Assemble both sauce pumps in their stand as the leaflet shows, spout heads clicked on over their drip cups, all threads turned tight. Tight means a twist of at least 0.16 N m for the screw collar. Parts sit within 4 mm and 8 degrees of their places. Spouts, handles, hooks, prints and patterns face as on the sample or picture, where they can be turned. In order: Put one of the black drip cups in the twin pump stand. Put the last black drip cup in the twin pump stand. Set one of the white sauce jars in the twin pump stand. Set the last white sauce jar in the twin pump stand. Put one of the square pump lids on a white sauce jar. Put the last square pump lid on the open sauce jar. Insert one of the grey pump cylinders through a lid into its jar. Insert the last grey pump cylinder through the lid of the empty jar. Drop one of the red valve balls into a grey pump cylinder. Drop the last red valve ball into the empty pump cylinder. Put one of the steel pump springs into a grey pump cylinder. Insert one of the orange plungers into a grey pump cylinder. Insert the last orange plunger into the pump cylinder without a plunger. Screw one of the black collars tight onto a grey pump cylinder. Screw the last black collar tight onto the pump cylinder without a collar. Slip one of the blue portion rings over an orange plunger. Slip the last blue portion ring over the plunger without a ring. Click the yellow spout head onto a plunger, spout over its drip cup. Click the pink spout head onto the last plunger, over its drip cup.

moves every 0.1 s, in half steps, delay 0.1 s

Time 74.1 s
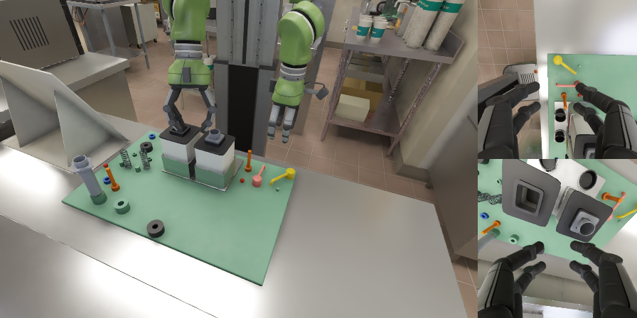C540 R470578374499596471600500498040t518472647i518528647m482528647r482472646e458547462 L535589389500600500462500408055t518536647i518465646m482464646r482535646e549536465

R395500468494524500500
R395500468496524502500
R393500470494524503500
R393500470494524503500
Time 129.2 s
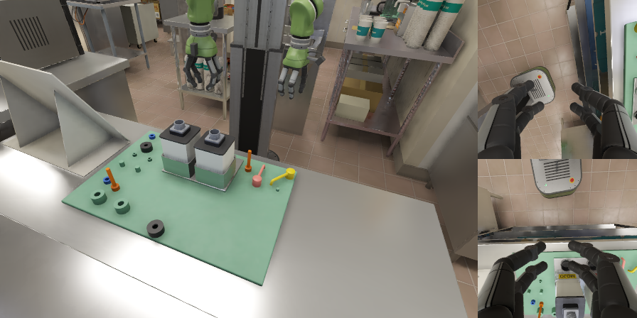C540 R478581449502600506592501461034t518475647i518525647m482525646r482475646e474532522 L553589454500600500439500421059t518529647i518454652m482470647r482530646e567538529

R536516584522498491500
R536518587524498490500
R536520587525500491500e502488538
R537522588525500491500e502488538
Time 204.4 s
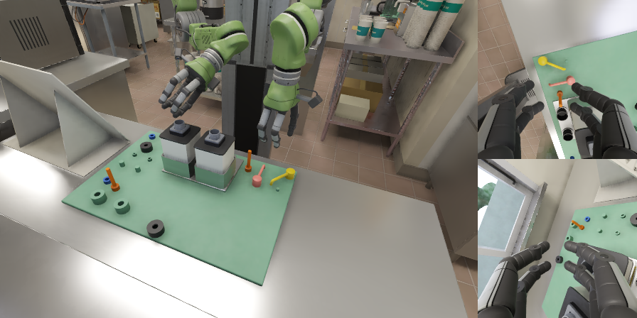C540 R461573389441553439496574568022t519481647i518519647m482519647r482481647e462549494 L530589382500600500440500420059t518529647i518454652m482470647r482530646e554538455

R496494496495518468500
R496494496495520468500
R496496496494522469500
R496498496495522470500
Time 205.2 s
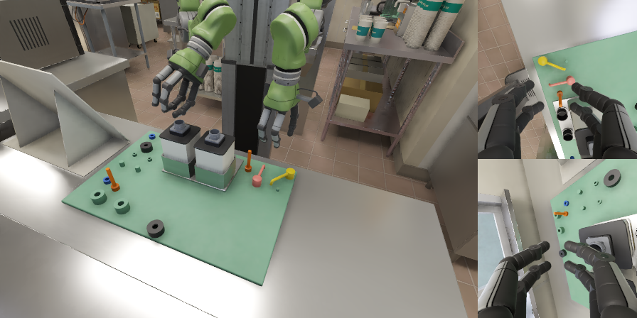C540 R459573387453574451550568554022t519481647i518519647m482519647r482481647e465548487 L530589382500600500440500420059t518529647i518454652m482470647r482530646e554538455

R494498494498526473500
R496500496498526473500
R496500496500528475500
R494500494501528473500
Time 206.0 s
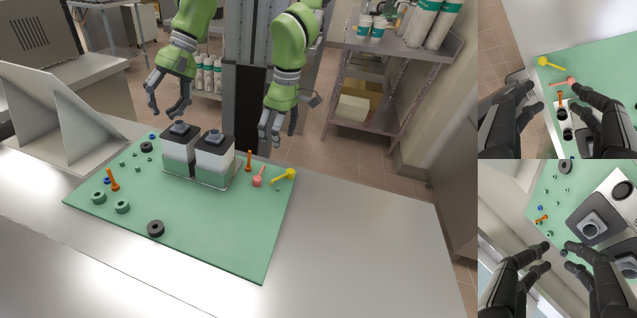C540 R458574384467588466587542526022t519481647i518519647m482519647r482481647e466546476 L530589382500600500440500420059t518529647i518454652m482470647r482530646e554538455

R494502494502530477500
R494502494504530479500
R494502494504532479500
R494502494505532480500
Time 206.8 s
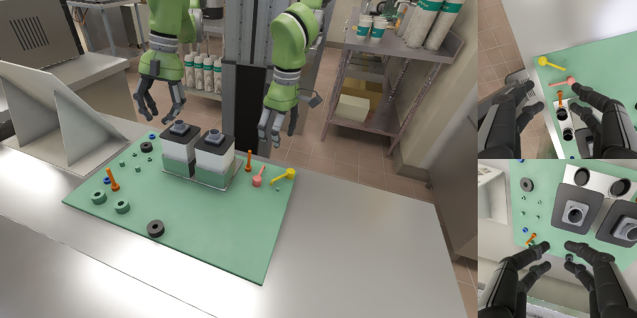C540 R456576381485598485598512481022t519481647i518519647m482519647r482481647e463542462 L530589382500600500440500420059t518529647i518454652m482470647r482530646e554538455

R496504493510534484500
R494504494510532484500
R496504496508530486500
R496502496508526489500
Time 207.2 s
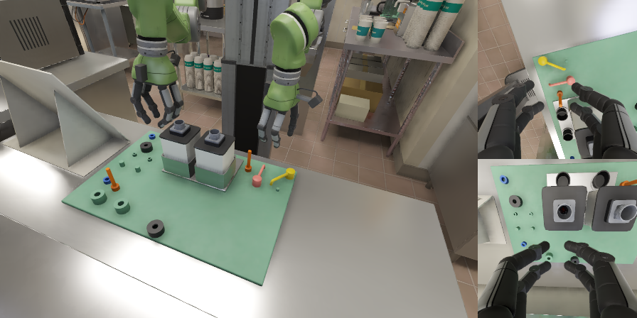C540 R455577380495600495591503458022t519481647i518519647m482519647r482481647e461539456 L530589382500600500440500420059t518529647i518454652m482470647r482530646e554538455

R499502499508520491500
R497500500506512494500
R499498501501506499500
R500498503500502500500
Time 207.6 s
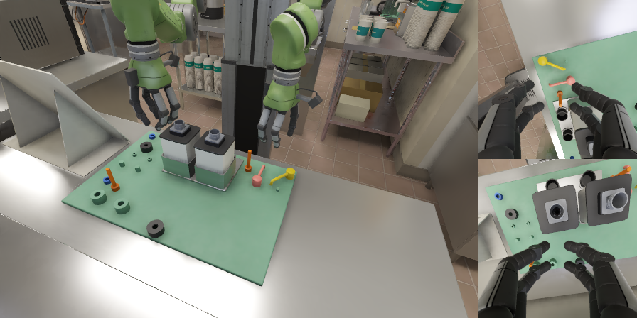C540 R454577379500600500585500447022t519481647i518519647m482519647r482481647e460538453 L530589382500600500440500420059t518529647i518454652m482470647r482530646e554538455

hold
hold
R497486503e497488500 L492502506503488503500t500497500i500480494m500503500r500498500
R492474506 L482508510504474507500t500491500i500486494m500509500r500492500
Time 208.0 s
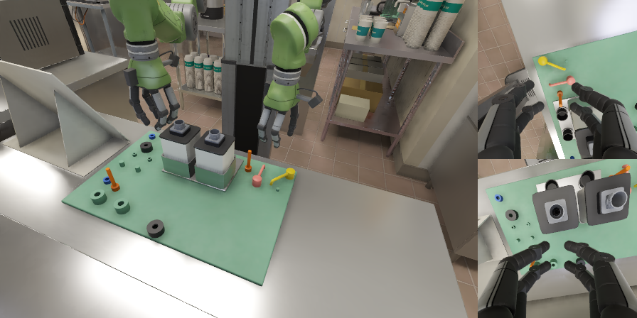C540 R454576379500600500585500447022t519481647i518519647m482519647r482481647e460537453 L530589383500600501442500418062t518529647i518451652m482471647r482529646e554538455

R473472519 L469514515506458511500t500495500i500493495m500506500r500490500
R455478529 L458518521505444515500t500495500i500504498m500506500r500495500
R445488534 L450520524505434518500t500496500i500510499m500505500r500495500
R447504532e484486526 L448524525505432521500i500511500
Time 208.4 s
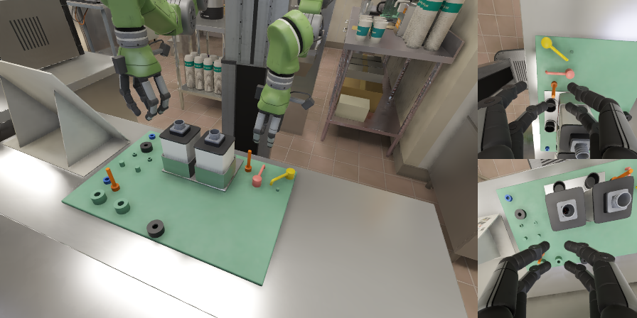C540 R446572384500600500585500447022t519481647i518519647m482519647r482481647e458534457 L521593386489599502477500403059t518521647i518447647m482478647r482521646e555543457

R459510525e491484524 L452528524502436521500i500511500
R475506517e493494513 L458532521499442518500i500512500e506524520
R489502509 L469532518500456514500i500512500
L480524512499472510500i500512500
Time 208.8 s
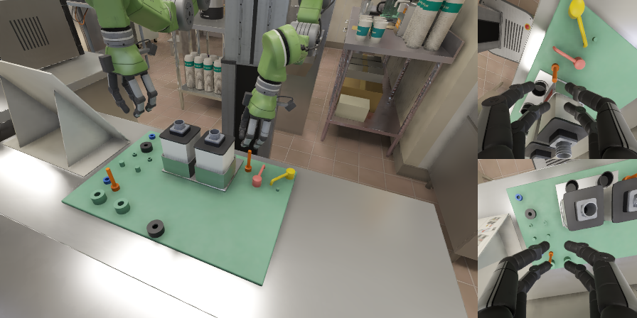C540 R440574388500600500585500447022t519481647i518519647m482519647r482481647e456533460 L511600390477597496518500402042t518519647i518461647m482481647r482519646e557549463

R501500501 L492514506497486506500i500512500
Li500512500
Li500512500
Lt500498499i500502499m500503499r500497499
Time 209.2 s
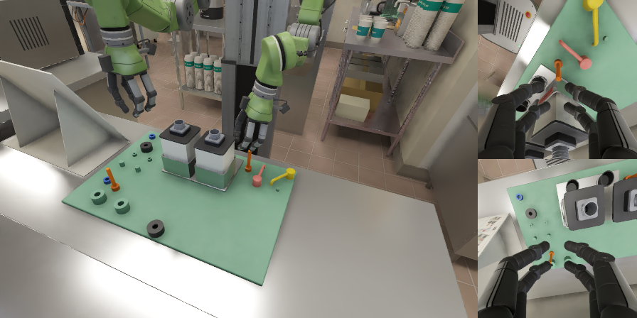C540 R440574388500600500585500447022t519481647i518519647m482519647r482481647e456533460 L510601390475597493524500403028t518519647i518474647m482481647r482519646e558550465

L501500501500498500500t501500500i500507500m500500499r500500501
L503504500500492500500t500501500r500501500
L503508497500486500500t500501500i500505500m500498500
L501516499500488500500
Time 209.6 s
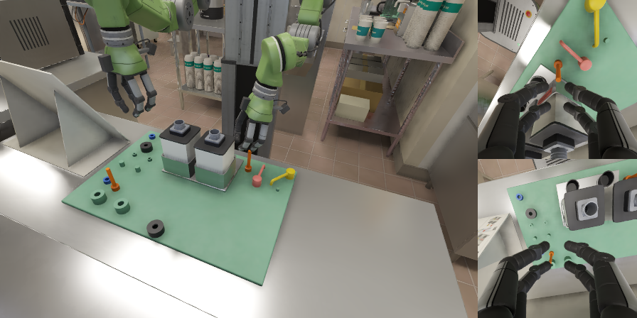C540 R440574388500600500585500447022t519481647i518519647m482519647r482481647e456533460 L511602390475597492529500404023t518519647i518480647m482481646r482519647e558550465

L501524501
L501526501
L501522501
L500512503
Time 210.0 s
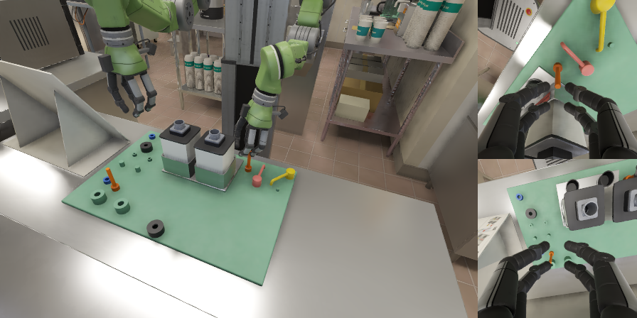C540 R440574388500600500585500447022t519481647i518519647m482519647r482481647e456533460 L511608390475597492531500405022t518519646i518481647m482481646r482519646e558552465

L500502503500500500500
hold
hold
L501502501t500498500i500503500m500502500r500498500
L501506501t500496500i500505500m500504500r500496500
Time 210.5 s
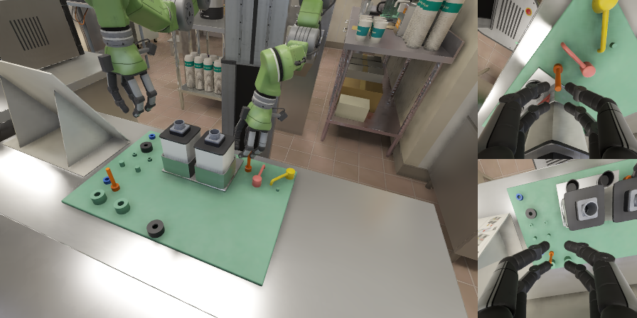C540 R440574388500600500585500447022t519481647i518519647m482519647r482481647e456533460 L511608390475597492531500405022t518519646i518481647m482481646r482519646e558552465

Lt500496500r500496500
Lt500496500i500505500m500504500r500496500
Lt500496500i500505500m500504500r500496500
Lt500496500i500505500m500504500r500496500
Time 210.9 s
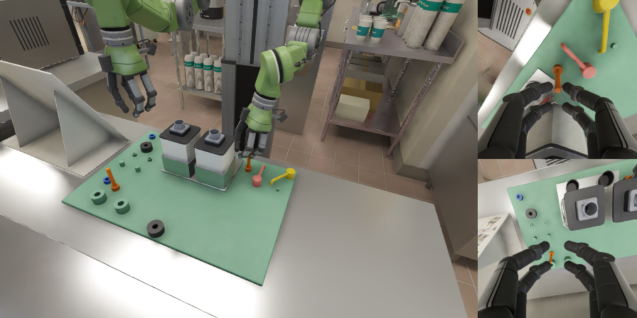C540 R440574388500600500585500447022t519481647i518519647m482519647r482481647e456533460 L511609390475597492531500405012t518514646i518486647m482485646r482515646e558552465

Lt500496500i500505500m500504500r500495500
Lt500501500i500501500m500504500r500495500
Lt500501500m500504500r500495500
Li500500499m500504500r500495500
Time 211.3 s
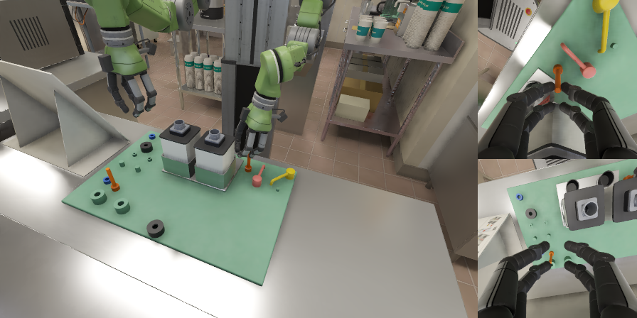C540 R440574388500600500585500447022t519481647i518519647m482519647r482481647e456533460 L511609390475597492531500405008t518513647i518488647m482490646r482510646e558552465

L500496503m500504500r500495500
L500482503m500504500
Re499498499 L500460500t500495498i500508497m500506497r500493497e497502494
L500430500t500485493i500521490m500519489r500481489
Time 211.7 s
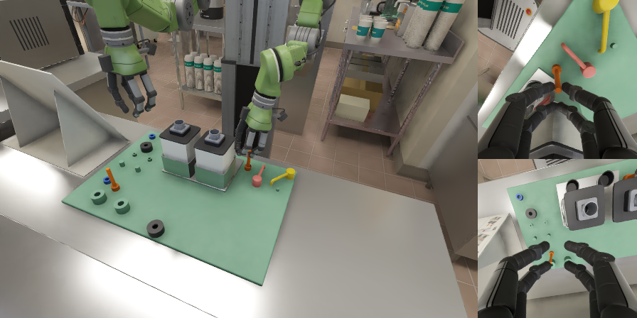C540 R440574388500600500585500447022t519481647i518519647m482519647r482481647e456533460 L511608390475597492531500405009t518513647i518488647m482492647r482506647e558552465

L499408501t500477488i500532481m500530480r500470479
L490396499t500476487i500533480m500532479r500468478
L477392495501498499500m500531480
L462394491
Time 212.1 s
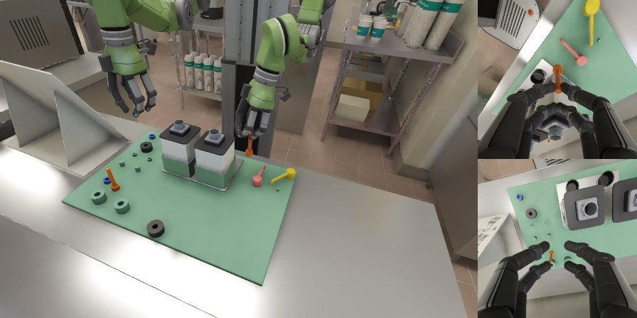C540 R440574388500600500585500447022t519481647i518519647m482519647r482481647e456533460 L509587389475597491532500405003t518511646i518491646m482495645r482504645e556547461

L449400487500496500500
L437408481500494500500
L432420479501494499500
L426448479500494500500
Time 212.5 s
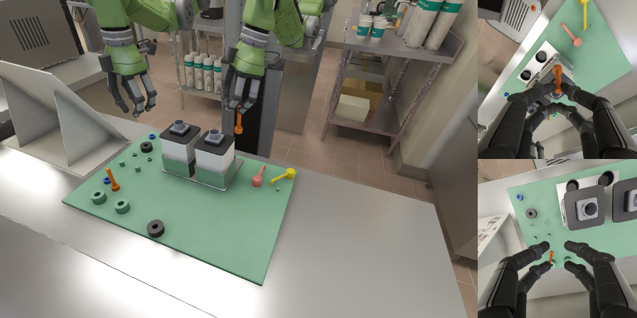C540 R440574388500600500585500447022t519481647i518519647m482519647r482481647e456533460 L498567386476597491535500406003t518511646i518491646m482495645r482504645e547538449

L430478480500494500500
L456508488
L482522496
L499520501
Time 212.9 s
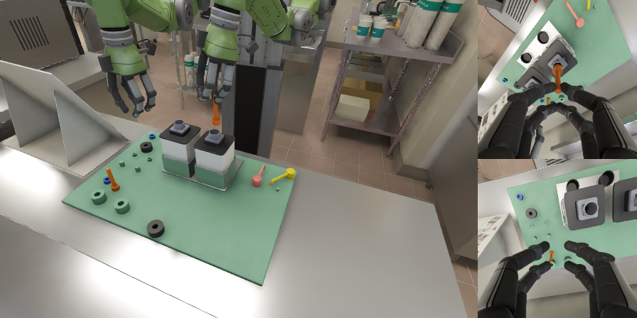C540 R440574387500600500585500447022t519481647i518519647m482519647r482481647e456533460 L486564382478597491538500408003t518510646i518491646m482495645r482504645e541537444

hold
hold
hold
L501504501497500503500
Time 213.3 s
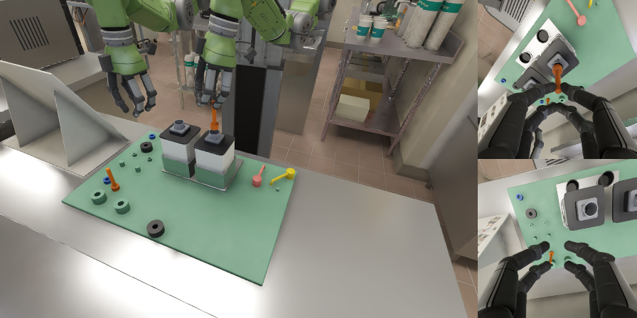C540 R440574388500600500585500447022t519481647i518519647m482519647r482481647e456533460 L486566382477597490538500407003t518510646i518491646m482495645r482504645e542538444

L499508501494500503500
L500510503
L501508501
L503508503
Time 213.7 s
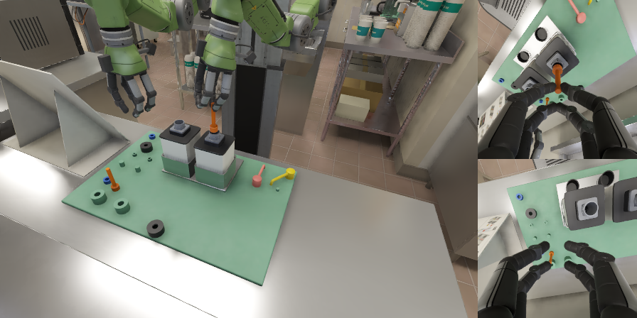C540 R440574388500600500585500447022t519481647i518519647m482519647r482481647e456533460 L485567382476596488538498407003t518510646i518491646m482495645r482504645e542540445

L503510503
L501510501
L501506501
hold
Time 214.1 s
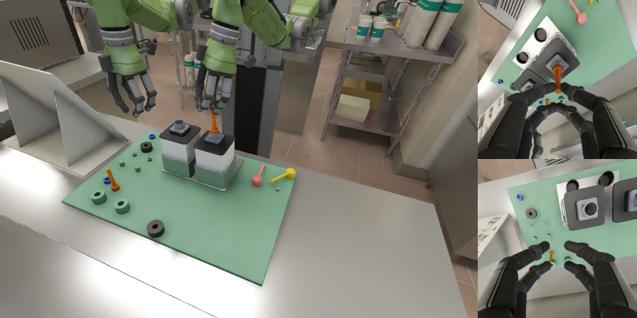C540 R440574388500600500585500447022t519481647i518519647m482519647r482481647e456533460 L485570382476596488538498407003t518510646i518491645m482495645r482504645e543541446

hold
hold
L501508501
L501516501
L500526503
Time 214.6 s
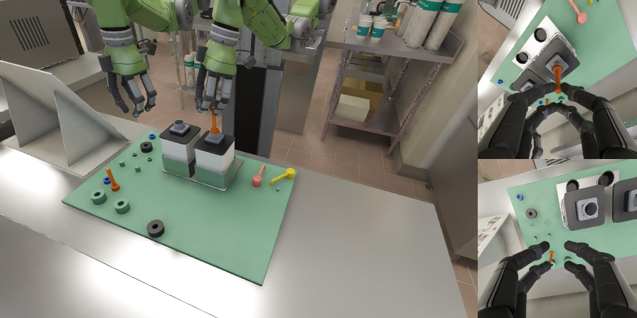C540 R440574388500600500585500447022t519481647i518519647m482519647r482481647e456533460 L486570382476596488538498407003t518510646i518491645m482495645r482504645e543542446

L501534501
L501532501
L501522501
L500514503
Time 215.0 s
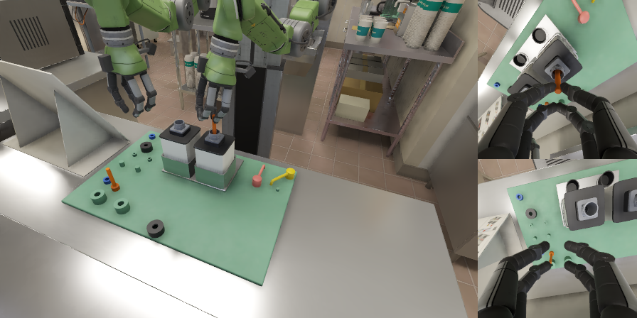C540 R440574388500600500585500447022t519481647i518519647m482519647r482481647e456533460 L486576382476596488538498408003t518510646i518491645m482495645r482504645e543544447

L500510503
L501506501
hold
hold
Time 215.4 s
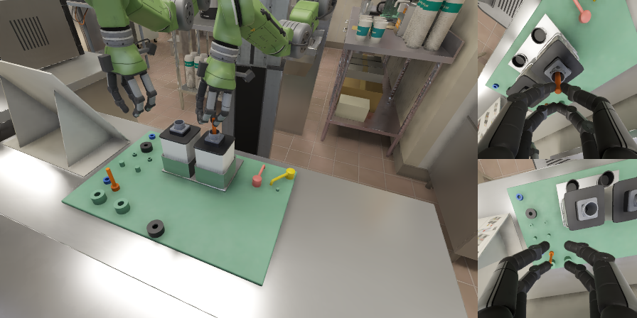C540 R440574388500600500585500447022t519481647i518519647m482519647r482481647e456533460 L485578382476596488538498407003t518510645i518491645m482495645r482504645e544545447

hold
Lt500488495i500518492m500517492r500483491
Lt500501500i500501500m500501500r500499500
L501502501i500499500m500499500r500501500
Lt500501500i500499500m500499500r500501500
Lt500501500i500498500m500499499r500501499
Lt500502500i500498500m500498500r500502500
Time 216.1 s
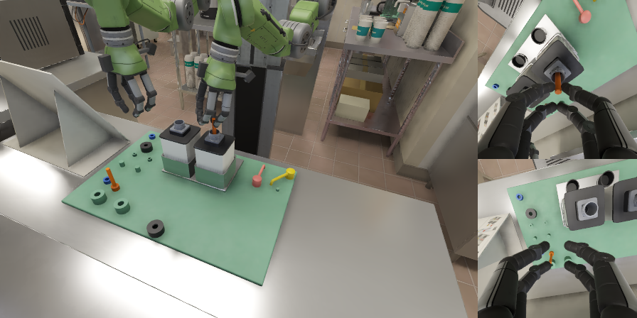C540 R440574388500600500585500447022t519481647i518519647m482519647r482481647e456533460 L485578382476596488538498407008t518513646i518489646m482492646r482507646e544545447

Lt500507500i500493500m500491500r500510500
Lr500510500
Lt500504501m500492501r500509501
Lt500500501
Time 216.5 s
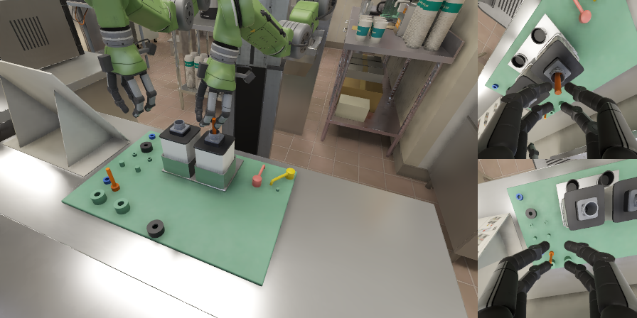C540 R440574388500600500585500447022t519481647i518519647m482519647r482481647e456533460 L485578382476596488538498408021t518519646i518482646m482484646r482516646e544545447

R499502499 L501492501
R491510492496496501500 L501478501r500501500
R481520482493492504500 L507464498501498499500m500499500
R468532469489490506500 L525454488504500493500
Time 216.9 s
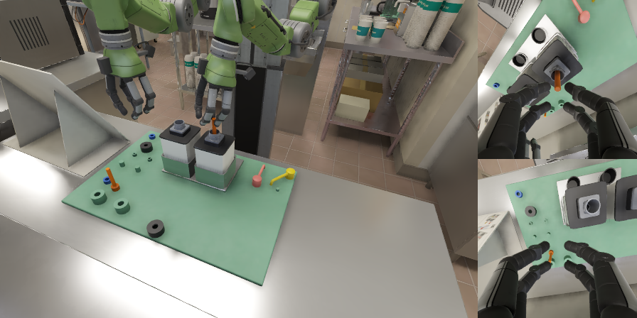C540 R438576385499600498586500449022t519481647i518519647m482519647r482481647e455535459 L486574382476596488538498408021t518518647i518482646m482482647r482518647e543544446

R458544460487486507500 L548456474508500486500
R452550454485484507500 L566482461511500480500
R451552450483482509500 L576508456511500477500
R451552450482482507500 L576520459510500479500
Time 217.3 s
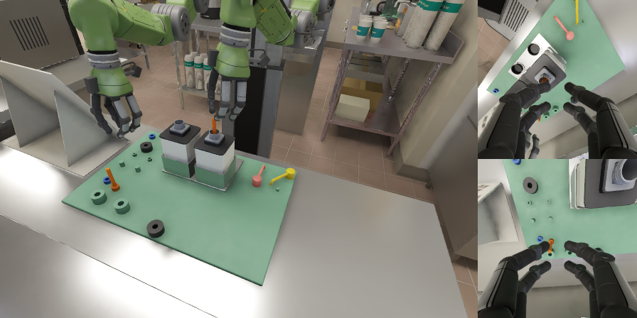C540 R428587375495599488591500459022t519481647i518519647m482519647r482481647e452541456 L499570374489599495538500408021t518518647i518482646m482482647r482518647e543535440

R454552453483484506500 L566520466508500480500
R460552461485486505500 L548514476505500486500
R467548471486488506500 L528508488503500491500
R480538483490492504500 L513504496501500496500
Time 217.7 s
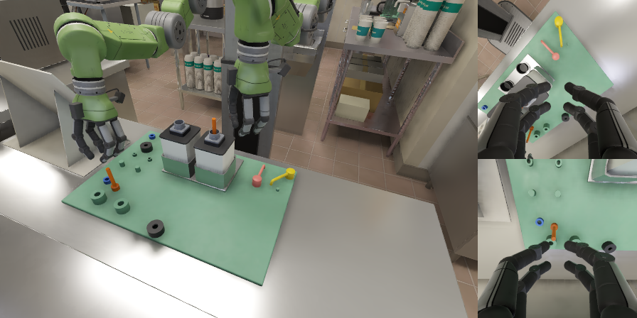C540 R420597367494598479595499468022t519481647i518519647m482519647r482481647e450543453 L509574369499600500538500408021t518518647i518482646m482482647r482518647e543532436

R491524492
R497510497
hold
hold
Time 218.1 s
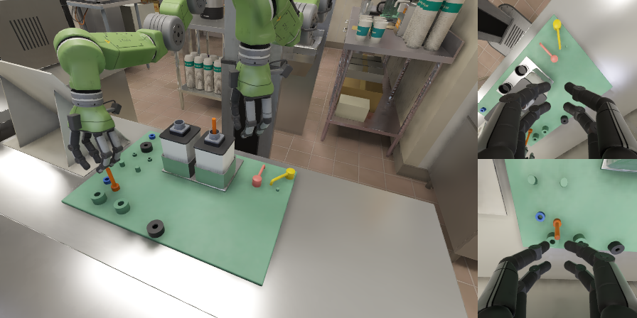C540 R418601364493597476596500471022t519481647i518519647m482519647r482481647e449545452 L510574368500600500538500408021t518518647i518482646m482482647r482518647e543532435

R501516504499498501500
R503532503
R503534503
R501522501
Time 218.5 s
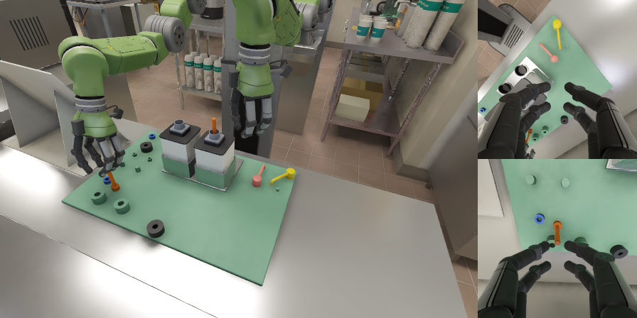C540 R418606364492597475596500471022t519481647i518519647m482519647r482481647e449546453 L510574368500600500538500408021t518518647i518482646m482482647r482518647e543532435

hold
hold
hold
R501502501t500506500i500495500m500495500r500505500
R501506501
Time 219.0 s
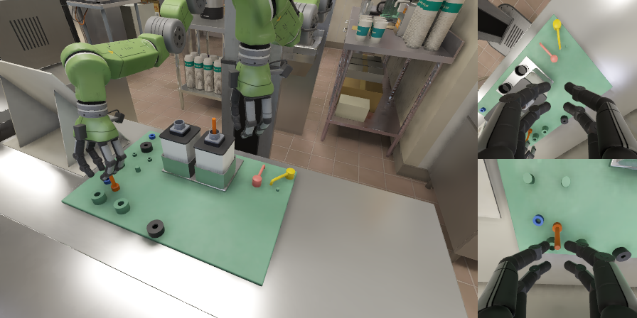C540 R418608365492597475596500471021t519481647i518519647m482519647r482481647e449547453 L510574368500600500538500408021t518518647i518482646m482482647r482518647e543532435

Rt500506500i500495500m500495500r500505500
Rt500506500i500495500m500495500r500505500
Rt500506500i500495500m500495500r500505500
Rt500506500i500495500m500495500r500505500
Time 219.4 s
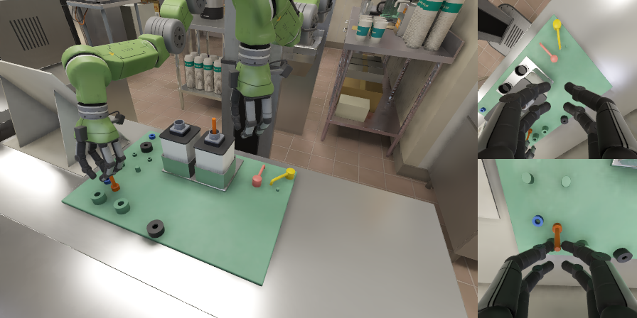C540 R418609364492597475596500472008t519489647i518513647m482513647r482487647e449547453 L510574368500600500538500408021t518518647i518482646m482482647r482518647e543532435

Rt500500499i500499500m500494500r500506500
Ri500499499m500494500r500506500
Rt500507497i500491496m500494497r500506497
Rt500518493i500478490m500483490r500517490
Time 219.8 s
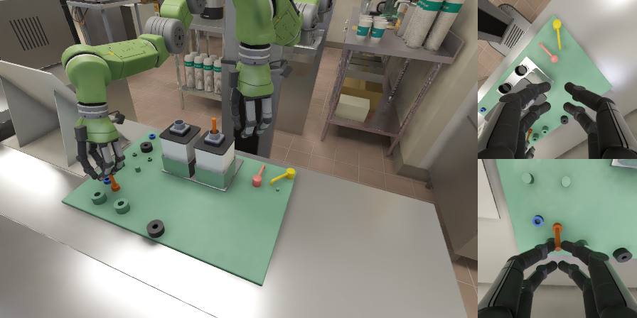C540 R418609365492597475596500471008t519489647i518513647m482507647r482493647e449547453 L510574368500600500538500408021t518518647i518482646m482482647r482518647e543532435

Rt500525487i500468482m500472481r500528481
R503486503t500526485i500463478m500469479r500531479
R506466506m500470480r500530480
R520444514500498500500t500524486
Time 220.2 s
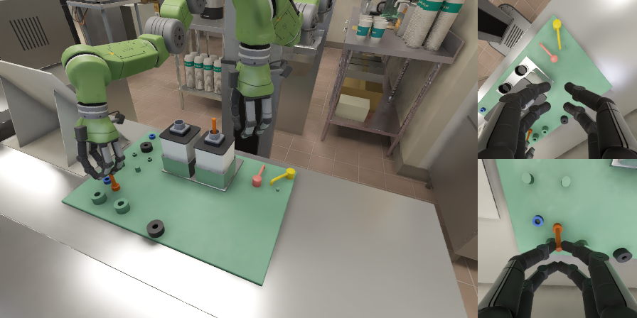C540 R418607365492597475596500471004t519493646i518512647m482505645r482495645e449547454 L510574368500600500538500408021t518518647i518482646m482482647r482518647e543532435

R539426523500496500500
R556420532500494500500
R567418537500492500500
R571420541500492500500
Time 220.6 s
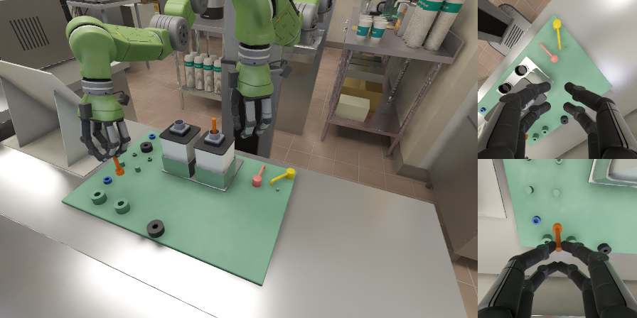C540 R427592370493596474597500475003t519493646i518512647m482505645r482495645e454546460 L510574368500600500538500408021t518518647i518482646m482482647r482518647e543532435

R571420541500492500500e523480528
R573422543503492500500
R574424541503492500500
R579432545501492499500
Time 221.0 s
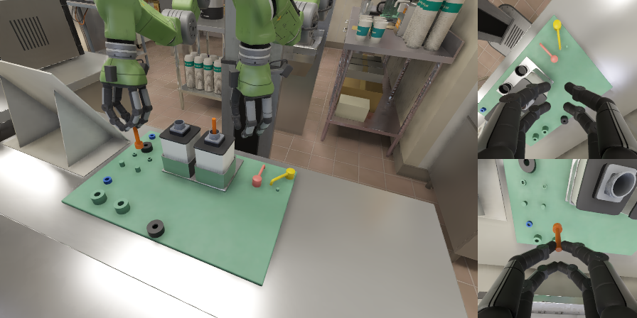C540 R442575378494596474598501480003t519493646i518512647m482505645r482495645e459542467 L510574368500600500538500408021t518518647i518482646m482482647r482518647e543531435

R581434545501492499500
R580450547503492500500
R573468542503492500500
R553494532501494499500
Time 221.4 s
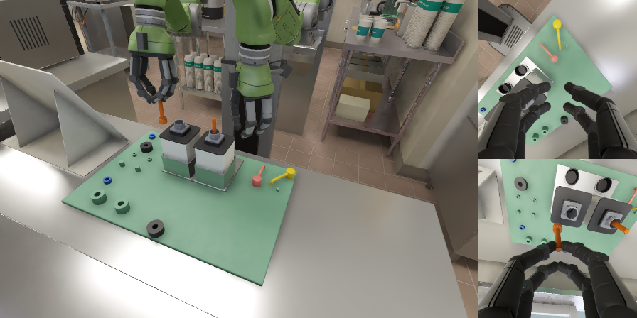C540 R458564387495596474599501485000t519496645i518507645m482505645r482495645e463539473 L510574368500600500538500408021t518518647i518482646m482482647r482518647e543532435

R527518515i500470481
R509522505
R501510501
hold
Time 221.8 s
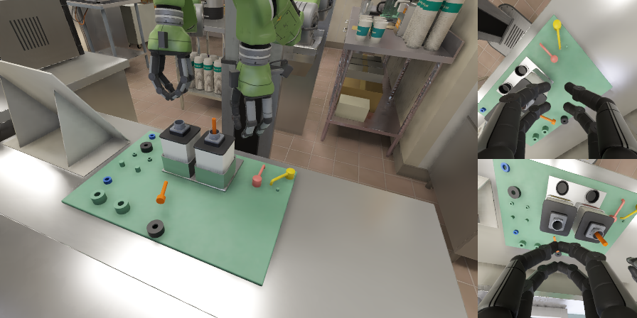C540 R463566390496596474599500487000t519497645i518506645m482505645r482495645e464541475 L510574368500600500538500408021t518518647i518482646m482482647r482518647e543532435

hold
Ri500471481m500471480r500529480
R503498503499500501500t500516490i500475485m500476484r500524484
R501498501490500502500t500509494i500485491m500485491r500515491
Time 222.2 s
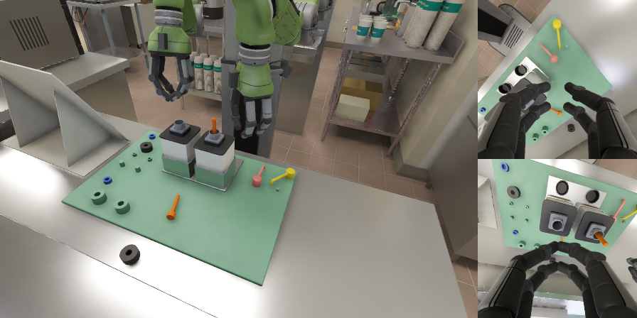C540 R463566390496596474599500487000t519497645i518506645m482505645r482495645e464541475 L510574368500600500538500408021t518518647i518482646m482482647r482518647e543532435

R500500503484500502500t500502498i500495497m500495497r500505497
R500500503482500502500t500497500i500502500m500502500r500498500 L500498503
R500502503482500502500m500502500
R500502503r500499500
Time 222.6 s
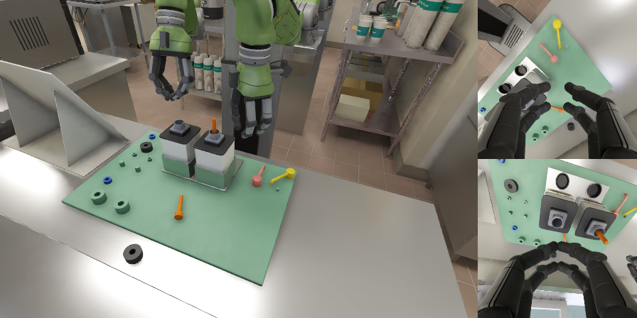C540 R463566390495593464599500487000t519494645i518508645m482507645r482493645e464546481 L510574368500600500538500408021t518518647i518482646m482482647r482518647e543531435

R501504501t500498501i500502502m500502502r500498502
R501506501i500501502
R501508501t500499501m500500501r500500501
R501508501t500501501i500497500m500497500r500503500
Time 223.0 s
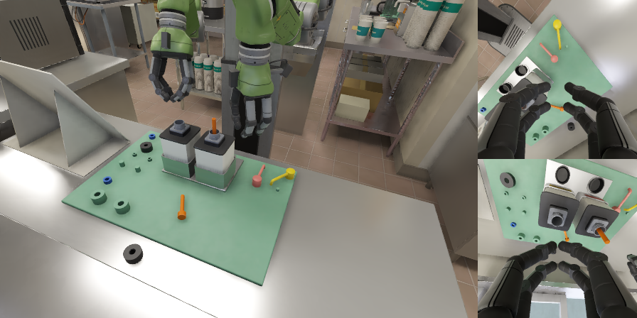C540 R463567390495592461599500487002t519492646i518510647m482509647r482491647e464547482 L510574368500600500538500408021t518518647i518482646m482482647r482518647e543531435

R500510503i500496500
R500508503t500503500i500496500m500497500r500503500
R500504503t500504498i500493497m500493497r500507497
Rt500514493i500480489m500480489r500521489
